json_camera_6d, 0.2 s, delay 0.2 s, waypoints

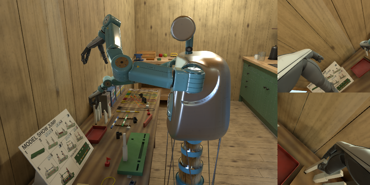R -327 109 1563, 1 95 30, -99 -4 14, 1, tips 15 36 124, 16 59 125, 7 44 68. L -232 -166 1135, 1 95 30, 99 3 -14, 96, tips 15 12 123, 21 -106 124, 4 -106 125. Base. Camera 725, -1 -95 -30
{"right": {"position": [-0.327, 0.109, 1.563], "rotation": [-0.141, 0.296, -0.945, -0.990, -0.036, 0.137], "gripper": 0.001, "thumb": [0.015, 0.036, 0.124], "index": [0.016, 0.059, 0.125], "middle": [0.007, 0.044, 0.068]}, "left": {"position": [-0.232, -0.166, 1.135], "rotation": [0.139, -0.298, 0.945, 0.990, 0.028, -0.137], "gripper": 0.096, "thumb": [0.015, 0.012, 0.123], "index": [0.021, -0.106, 0.124], "middle": [0.004, -0.106, 0.125]}, "base": [0.000, 0.000, 0.000]}

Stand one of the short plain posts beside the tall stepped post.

{"right": {"position": [-0.327, 0.091, 1.558], "rotation": [-0.138, 0.301, -0.944, -0.990, -0.029, 0.135], "gripper": 0.000, "thumb": [0.017, 0.051, 0.119], "index": [0.018, 0.045, 0.119], "middle": [0.007, 0.044, 0.064]}, "left": {"position": [-0.232, -0.166, 1.135], "rotation": [0.138, -0.298, 0.944, 0.990, 0.029, -0.136], "gripper": 0.096, "thumb": [0.015, 0.012, 0.123], "index": [0.021, -0.106, 0.124], "middle": [0.004, -0.106, 0.125]}, "base": [0.000, 0.000, 0.000]}
